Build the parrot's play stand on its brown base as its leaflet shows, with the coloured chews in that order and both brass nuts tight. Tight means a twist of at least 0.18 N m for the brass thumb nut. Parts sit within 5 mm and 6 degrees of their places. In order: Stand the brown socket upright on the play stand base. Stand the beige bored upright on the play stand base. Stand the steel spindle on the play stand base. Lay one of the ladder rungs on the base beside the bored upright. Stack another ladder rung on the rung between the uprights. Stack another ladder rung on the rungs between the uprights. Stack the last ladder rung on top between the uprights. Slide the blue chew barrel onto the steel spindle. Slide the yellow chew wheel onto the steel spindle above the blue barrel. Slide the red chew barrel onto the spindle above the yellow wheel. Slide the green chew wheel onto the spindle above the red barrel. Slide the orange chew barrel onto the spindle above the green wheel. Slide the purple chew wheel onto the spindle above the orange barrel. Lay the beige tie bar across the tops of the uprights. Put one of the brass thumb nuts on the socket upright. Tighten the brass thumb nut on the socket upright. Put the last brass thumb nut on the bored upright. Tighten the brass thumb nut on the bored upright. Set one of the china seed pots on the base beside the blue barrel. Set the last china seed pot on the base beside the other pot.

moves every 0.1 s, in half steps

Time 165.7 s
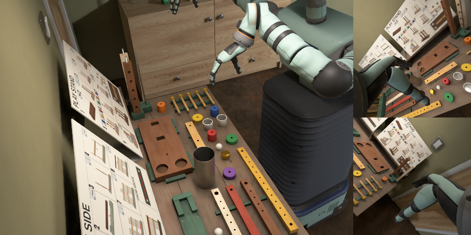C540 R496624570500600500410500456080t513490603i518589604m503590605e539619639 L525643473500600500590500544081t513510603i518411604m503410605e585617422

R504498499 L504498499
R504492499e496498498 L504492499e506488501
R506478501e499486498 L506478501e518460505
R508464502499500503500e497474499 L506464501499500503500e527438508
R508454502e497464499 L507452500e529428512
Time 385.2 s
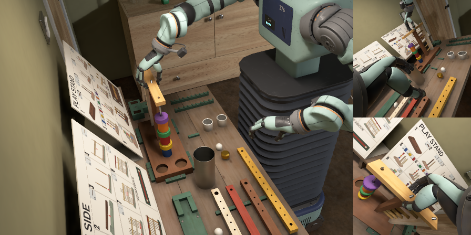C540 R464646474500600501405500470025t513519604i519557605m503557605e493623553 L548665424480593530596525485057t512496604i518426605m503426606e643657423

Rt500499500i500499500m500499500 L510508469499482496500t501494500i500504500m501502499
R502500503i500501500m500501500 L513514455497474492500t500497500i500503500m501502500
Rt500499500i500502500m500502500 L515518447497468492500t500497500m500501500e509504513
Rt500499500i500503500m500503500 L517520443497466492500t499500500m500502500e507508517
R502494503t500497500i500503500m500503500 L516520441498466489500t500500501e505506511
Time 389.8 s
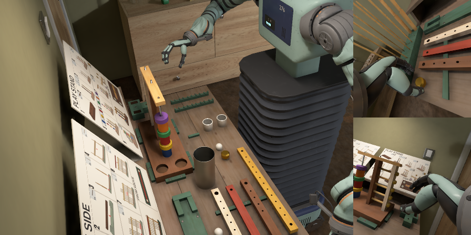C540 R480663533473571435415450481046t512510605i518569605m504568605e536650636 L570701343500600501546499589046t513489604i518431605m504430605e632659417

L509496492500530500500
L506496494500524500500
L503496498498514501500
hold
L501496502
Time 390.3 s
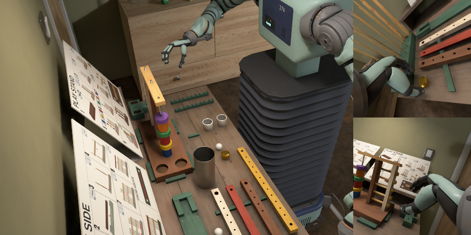C540 R480663532473571435415450481046t512510605i518569605m504568605e536650636 L571701341500600500564500577047t512490604i518431605m504431605e634656415

hold
hold
L501506502t500495500i500505500m500505500
L501518502502500499500
L499522503t500495500i500505500m500505500
L499522503t500496500i500505500m500505500
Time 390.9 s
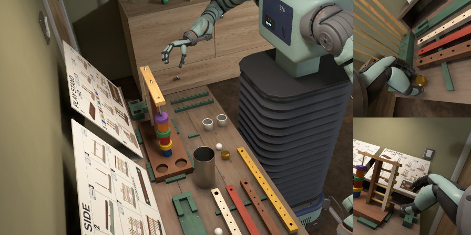C540 R480663532473571435415450481046t512510605i518569605m504568605e536650636 L571705342501600501564499577038t513486605i517435605m504436605e632657415

L502520503t500496500i500505500m500505500
L502518503t500496500i500505500m500505500
L501510502t500496500i500505500m500505500
Lt500496500i500505500m500505500
Lt500496500i500505500m500505500
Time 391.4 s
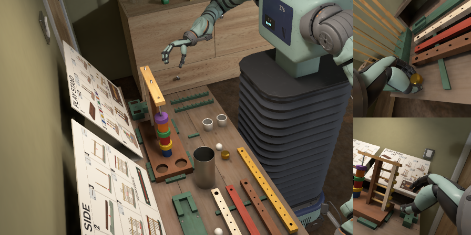C540 R480663532473571435415450481046t512510605i518569605m504568605e536650636 L571709342501600501564499577025t513481605i517443605m504443605e631659416

Lt500495500i500505500m500505500
Lt500500499i500499500m500503500
Lt500494498i500503499m500501499
Lt501488497i500507498m500502498
Lt501484496i500510497m500504498
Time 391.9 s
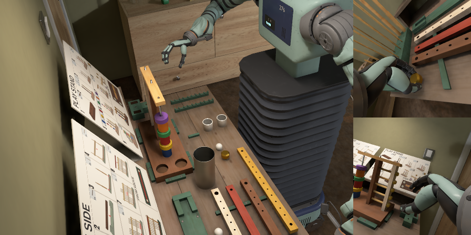C540 R480663532473571435415450481046t512510605i518569605m504568605e536650636 L571709342501600501564499577020t513478604i518445605m504446605e631659416

hold
L501490502t500493498m500503499
L501468502t500497500i499505499
L499444506
L488430518t501495499
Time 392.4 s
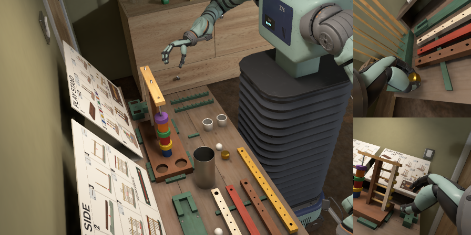C540 R480663532473571435415450481046t512510605i518569605m504568605e536650636 L571703342501600501564499577013t513474604i517449605m504448604e633657415

L476428533501498502500t501492498i500506498m500503499e511490498
L463438549500494500500t501491497
L450450562500494500500t501490497i500507498m500504499
L443456572500494500500
L438456580501494502500t501490497i499508497
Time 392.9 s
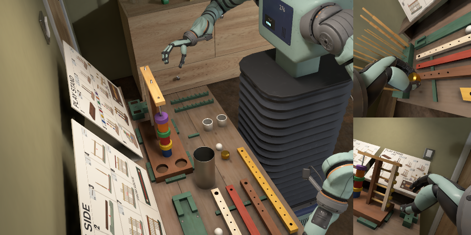C540 R480663533473571435415450481046t512510605i518569605m504568605e536649636 L560688356501600500560500580011t513473603i518449605m503449604e634656415

L438458583503492501500m500504498
L438458583502492499500
L435456582500494500500e452512489
L435456582501494502500e440514490
L438458583503492501500
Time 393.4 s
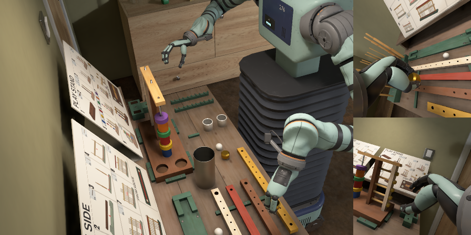C540 R480663533473571435415450481046t512510605i518569605m504568605e536649636 L542678378500600500555500584011t513473603i517450604m503449604e623659413

L438458583502492499500
L435456582500492500500
L435456582500494500500
L438456583502494499500
L438456583503494501500e401476485
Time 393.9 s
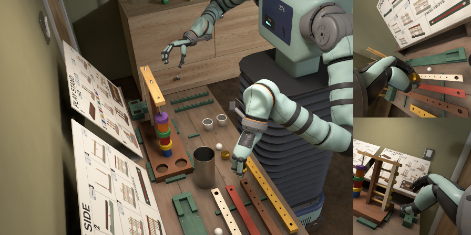C540 R480663533473571435415450481046t512510605i518569605m504568605e536649636 L524667400501600501548499588011t513473603i517450604m503449604e599661411

L436454584501494502500e412424448
L437456581500494500500e413376431
L440456579502492499500e405350441
L443456580503490501500e399356472
L443456580503490501500e396374503
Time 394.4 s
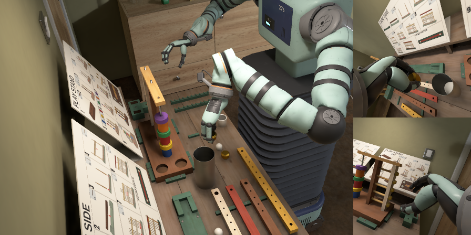C540 R480663533473571435415450481046t512510605i518569605m504568605e536650636 L508657420500600499543500590011t513473603i517450604m503449604e572630398

L441454581503492501500t500490497i500507498m501505498e399384522
L441456584504494499500e403378542
L439456582504494499500e411372558
L438452580504492502500e422388570
L438454580502492503500e428412582
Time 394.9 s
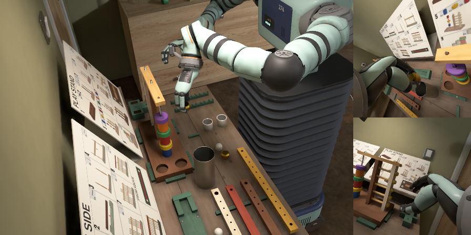C540 R480663533473571435415450481046t512510605i518569605m504568605e536649636 L489645444501600500535499594011t513473603i518450604m504449604e547597411

L439456582501492502500e435430590
L439454582503494501500e445436597
L439456582503494501500e454440603
L442458578501494502500e463448607
L449462568502494503500
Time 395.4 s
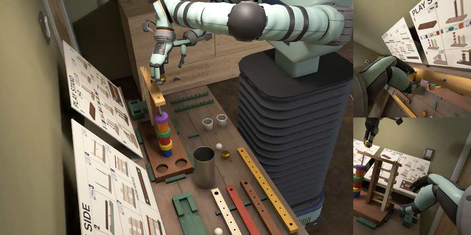C540 R480663533473571435415450481046t512510605i518569605m504568605e536650636 L472634466501600500528499596011t513473603i518450604m504449604e532579438

L459472557502496503500
L472494538501498502500
L485514520501498502500
L493512507
hold
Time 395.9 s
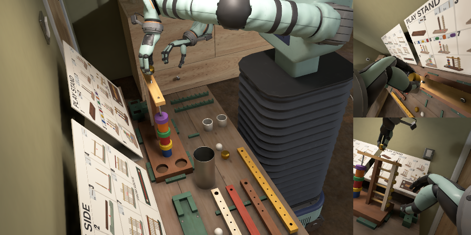C540 R480663533473571435415450481046t512510605i518569605m504568605e536650636 L464633475501600501525499597011t513473603i518450604m504449604e528580451

hold
hold
hold
hold
L503498498
hold
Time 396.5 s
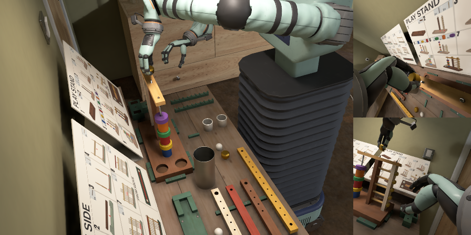C540 R480663533473571434415450481046t512510605i518569605m504568605e536650636 L464634475500600501525499597011t513473603i518450604m504449604e528581450

L503502498496500498500
L503508498488500493500
L502514499485500488500
L502518499484500487500
L502516499486500490500
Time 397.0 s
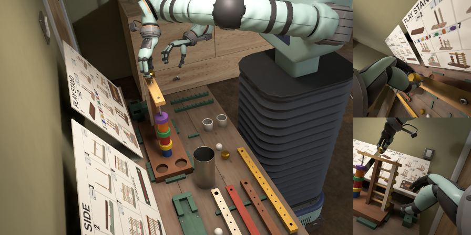C540 R480663533473571435415450481046t512510605i518569605m504568605e536650636 L464638475509599490526508596011t513473603i518450604m504449604e526583457

L503510498
L505506497t500492498i500506498
L504506495t500495499i500504499m500504498
L503504498503500505500
L503502498510500508500t500494499
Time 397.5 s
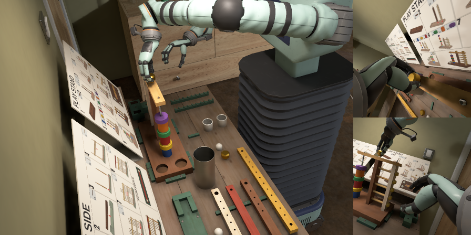C540 R480663533473571434415450481046t512510605i518569605m504568605e536650636 L464640475508599490525508596012t513474604i518450605m504450604e525585458

L503500498515502512500
L505500497516502513500t500492498
L505500497513524508500t500493498
L504500499507564503500t500492498i499504499
L504500499503592501500t500491497i499505498e522544403
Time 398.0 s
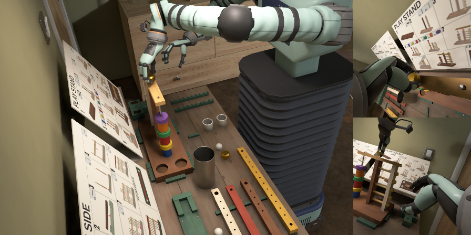C540 R480663533473571434415450481046t512510605i518569605m504568605e536650636 L464641475500600499547501588011t513474604i518450605m503450603e528586444

L506500498503602501500t500489497i499506498m500504499
L505498497502602499500i500507498
L505498497502604499500t499489497
L505498497502604499500
L505498497501604502500
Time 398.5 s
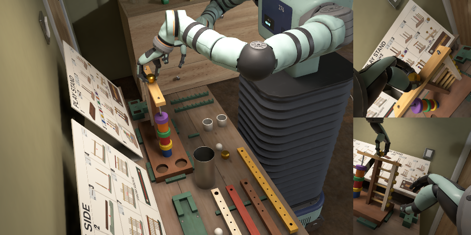C540 R480663533473571434415450481046t512510605i518569605m504568605e536649636 L465641475501600499600499502011t513473604i518450605m503450604e537600421

L503500498503604501500
L503498498502602499500
L502498496502602499500
L502498496502604499500
L501498497502604499500
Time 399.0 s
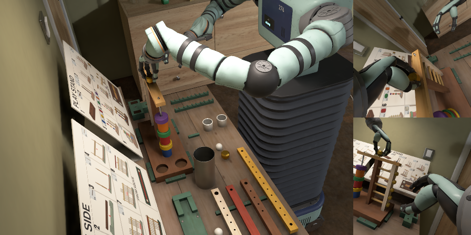C540 R480663533473571435415450481046t512510605i518569605m504568605e536649636 L465641474500600499558499419011t513473604i518450605m503450604e539610418

L502498499502604499500
L503498501502580499500
L503498501500538500500
L504498499500510500500
hold
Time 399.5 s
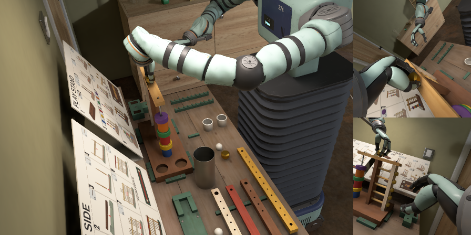C540 R480663533473571434415450481046t512510605i518569605m504568605e536649636 L464641474500600501516501401011t513473604i518450605m503450604e533612428

hold
hold
L502498499497500499500
L503500498
hold
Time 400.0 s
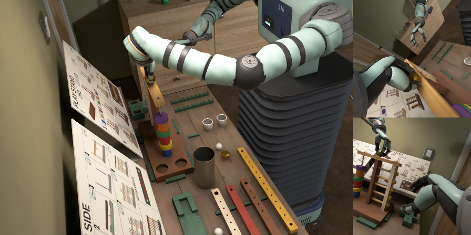C540 R480663533473571434415450481046t512510605i518569605m504568605e536649636 L465641474500600500516500401011t513473604i518450605m503450604e533612428

Lt498490497m501505498
hold
hold
L501488497500498500500t499495499i499504499m500503499
L501480497500490500500t501500500i499500500m499500500
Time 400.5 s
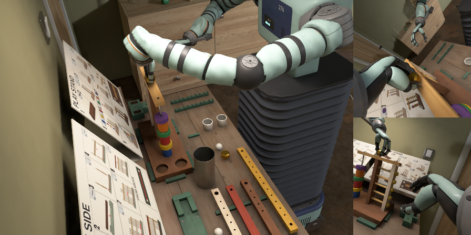C540 R480663533473571435415450481046t512510605i518569605m504568605e536649636 L464640474500600500516500401011t513474604i518450605m503450604e533611428

L502482499500454500500t500501500i500499500m500499500
L504490499499418498500t500501500i500498500m500498500
L506492498500402500500t501501500i500498500m500498500
L507494500501398502500t501502500i500497500m500498500
L506494501501398502500t501507500i500491500m500493500
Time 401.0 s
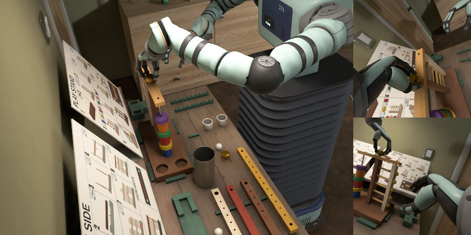C540 R480663533473571435416450481046t512510605i518569605m504568605e536649636 L465639474501600500583499444020t513478605i518445605m503445605e540607417

L501496502500398500500t500508500i500490500m501492500
L501496502500398500500t500507500i500493500m501492500e486460519
L502496503499400503500t500502500i500498500m501497500
L502496503498398501500t500499500i500501500
L503496501500398500500m500502500
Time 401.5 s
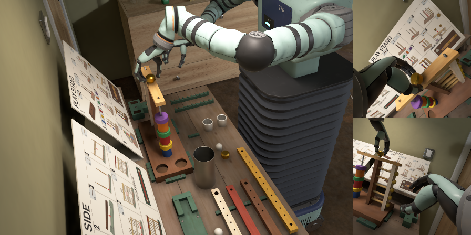C540 R480663533473571435415450481046t512510605i518569605m504568605e536650636 L465639474501600500596499527034t513484605i518438605m504437605e536595423

L503496501498398501500
L503496501497398499500
L503496501499398498500
L503494501499404498500
L503494501497440499500
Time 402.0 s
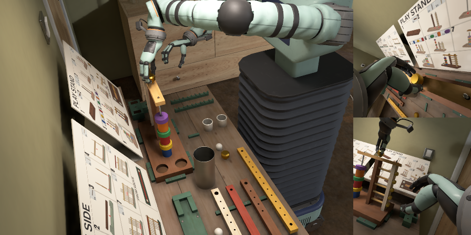C540 R480663533473571435415450481046t512510605i518569605m504568605e536650636 L464638474500600500529500596032t513483605i518438605m504439605e528582447

hold
hold
hold
hold
hold
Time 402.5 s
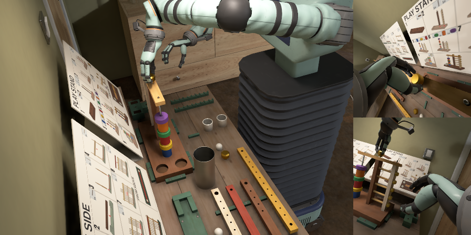C540 R480663533473571435415450481046t512510605i518569605m504568605e536650636 L464638474500600500526500597032t513483605i518438605m504439605e527582450

hold
hold
L503496501t500497500i500503500m500502500
L501494502503502501500t500495500i500505500m500504500
L501494502503504501500m500504500
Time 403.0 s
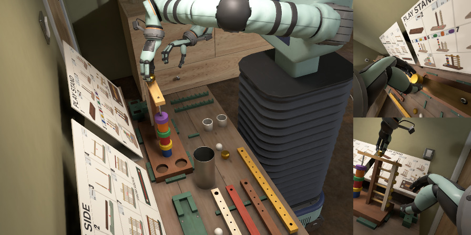C540 R480663533473571435415450481046t512510605i518569605m504568605e536650636 L464638475500600501527499596026t513480605i518441605m504441605e527582450

L503496501500512500500t499495500i500505500m500504500
L504498499500546500500t499500500i500499500m500504501
L503498498500582500500t500494499i500504499m500501500
L504496495500598500500t501488497i499507498m500502499
L506496494503600501500t501483495i499511497m500503498
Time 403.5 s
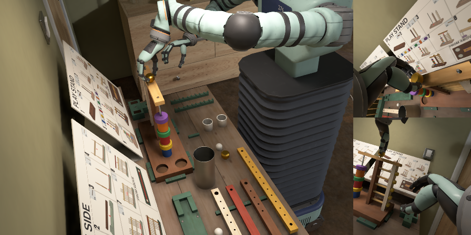C540 R480663533473571434415450481046t512510605i518569605m504568605e536650636 L464638475501600500572500570023t513478605i518442605m504444605e531587435

L505496497503600501500
L503496498501600502500t500485496i500513497m500505499
L502496499501602502500
L502496499500602500500
L503496498502602499500
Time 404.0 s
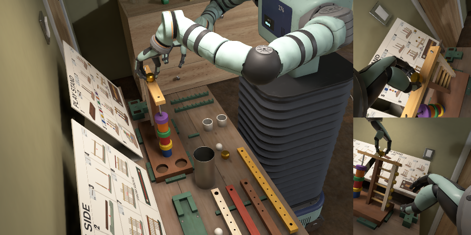C540 R480663533473571434415450481046t512510605i518569605m504568605e536649636 L464638475501600498596498472019t513476604i518444605m503445605e539601418

L503496498503602501500
L502496499503602501500
L500496500502600499500
L501496502502600499500
L501496502503596501500
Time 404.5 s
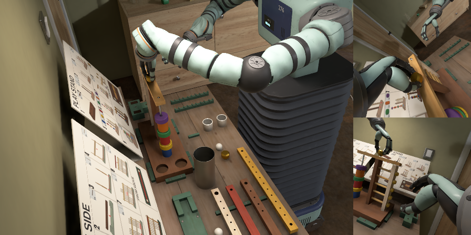C540 R480663533473571435415450481046t512510605i518569605m504568605e536650636 L464638474501600499542499409018t513476604i518444605m503446605e536610423

L501496502503560501500
L504496502500522500500
Lt501489497i499510497m500502499
Lt500491497i499508497m500501499
hold
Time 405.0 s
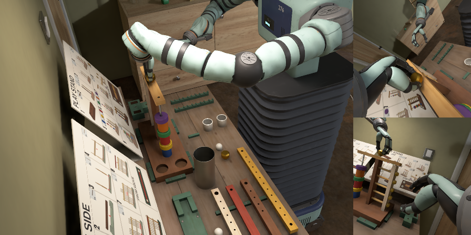C540 R480663533473571434415450481046t512510605i518569605m504568605e536650636 L464638474500600499516499401018t513476604i518444605m503446605e532610429

Li500508498
L503494501t501491498
L503492501
hold
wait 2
L504496499500498500500t500495499i500504499m500501500
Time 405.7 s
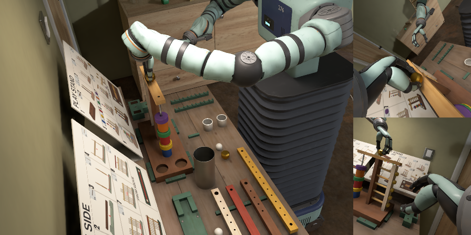C540 R480663533473571435415450481046t512510605i518569605m504568605e536650636 L464638474500600499516499401019t513476604i518444605m503445605e532609429

L504496499500488500500t500501500i500501500m500501500
L503496498500454500500i500499500m500499500
L503496498500418500500t500501500i500498500m500498500
L506496498501402502500t500501500i500498500m500497500
L504496499501398502500t501502500i500498500m500496500
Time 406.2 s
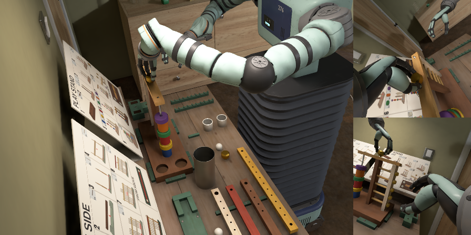C540 R480663533473571434415450481046t512510605i518569605m504568605e536650636 L464638474501600499564499423025t512479604i518441606m503443605e539608419

L503494501501398502500t501503500i500497500m500496500
L504496502501398502500t501503500i500497500e499456503
L504496502500400500500
L501496502500400500500t500501500i499500500
L501498502500398500500
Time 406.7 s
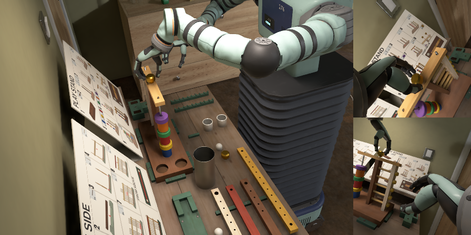C540 R480663533473571435415450481046t512510605i518569605m504568605e536649636 L464638475501600501600499508031t513482604i518438606m503439605e538595421

L503496501498396501500
L503496501497398499500m500499500
L503496501497398499500t500501500
L502496499497398499500
L502494499497404499500
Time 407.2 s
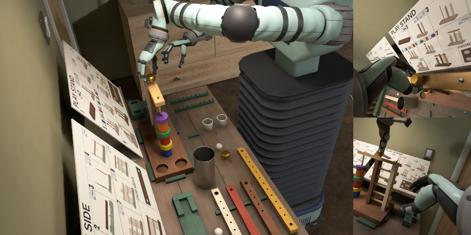C540 R480663533473571435415450481046t512510605i518569605m504568605e536649636 L464638475500600501558499581032t513483604i517438606m503438605e529583443

L503494501498440501500
hold
hold
hold
hold
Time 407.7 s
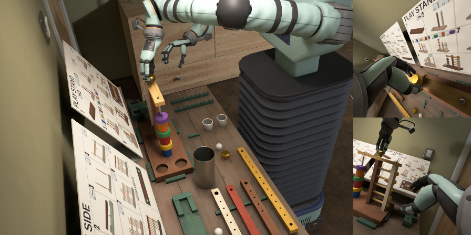C540 R480663533473571435415450481046t512510605i518569605m504568605e536649636 L464638475499600501525500597032t513483604i517438606m503438605e528580451

hold
hold
hold
hold
L505498497
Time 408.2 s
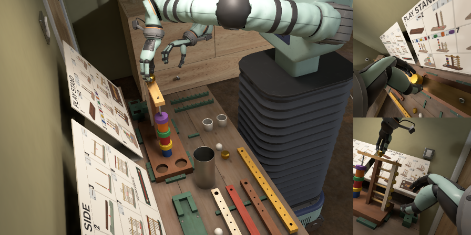C540 R480663533473571434415450481046t512510605i518569605m504568605e536649636 L464638475500600500526500597032t513483604i517438606m503438605e528580451

hold
L503498498
hold
hold
L503498498499502498500t500497500i500504500m500503500
Lt500495500i500506500m500505500
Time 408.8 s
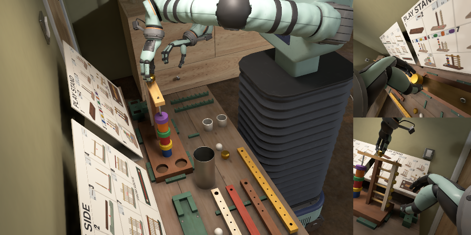C540 R480663533473571434415450481046t512510605i518569605m504568605e536649636 L464638475500600500527500596029t513482604i517440606m503440605e528581451

L503498498500504500500i500506500
L503498498500512500500t500499500i500503500m500505500
L503498498502546499500t500497500i500504499m501500500
L503498498502580499500t500491498i500507498m500501499
L505498497501596502500t501484496i500510497m500503499
